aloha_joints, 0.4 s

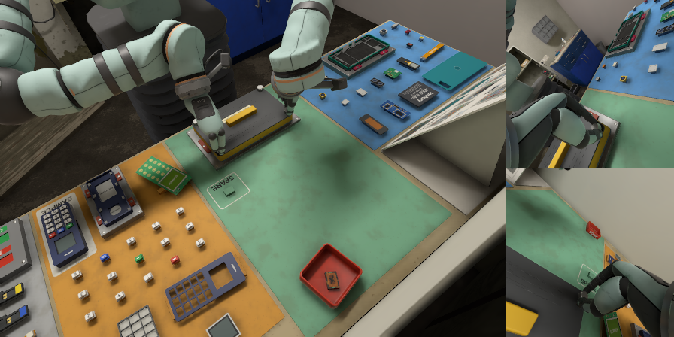R joints 59 38 -65 113 65 -119 134, 476 -90 43, 0 0 -100, 96 -26 0, 4, tips 13 28 104, 13 50 106, 6 38 53. L joints 84 21 -83 57 155 -137 -101, 476 89 43, -1 -1 -100, 91 -42 -1, 3, tips 13 -28 104, 15 -49 105, 6 -38 53. Torso joints 241. Base. Camera 863 -231 500, -53 29 -80, 57 81 -9
[1.468, 0.374, -1.448, 0.988, 2.711, -2.386, -1.757, 0.04, 0.013, -0.028, 0.104, 0.015, -0.049, 0.105, 0.006, -0.038, 0.053, 1.029, 0.662, -1.141, 1.966, 1.129, -2.068, 2.331, 0.04, 0.013, 0.028, 0.104, 0.013, 0.050, 0.106, 0.006, 0.038, 0.053, 0.241, 0.000, 0.000, 0.000]

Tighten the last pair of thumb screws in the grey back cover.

[1.459, 0.399, -1.437, 0.979, 2.725, -2.294, -1.658, 0.05, 0.013, -0.027, 0.104, 0.015, -0.050, 0.105, 0.006, -0.037, 0.053, 1.027, 0.735, -1.152, 2.005, 1.041, -1.841, 2.050, 0.05, 0.013, 0.027, 0.104, 0.013, 0.051, 0.106, 0.005, 0.038, 0.053, 0.241, 0.000, 0.000, 0.000]
